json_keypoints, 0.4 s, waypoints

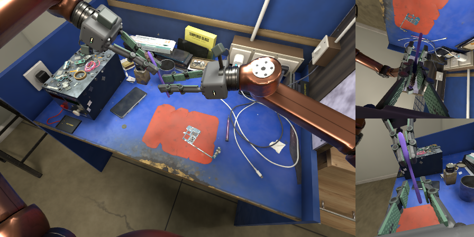R 661 184 206, -8 94 -34, 100 9 0, 32. L 657 226 267, 7 -82 -57, 100 9 -1, 12. Camera 312 24 611, 50 18 -85, 34 -94 0
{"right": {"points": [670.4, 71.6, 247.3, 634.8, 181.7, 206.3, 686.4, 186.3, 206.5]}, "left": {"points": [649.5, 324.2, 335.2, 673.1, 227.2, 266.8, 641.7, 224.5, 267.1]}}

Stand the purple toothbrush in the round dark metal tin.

{"right": {"points": [651.1, 25.5, 271.4, 615.6, 135.6, 230.4, 667.1, 140.1, 230.5]}, "left": {"points": [674.9, 325.0, 337.5, 694.1, 228.9, 267.6, 673.9, 226.8, 267.8]}}
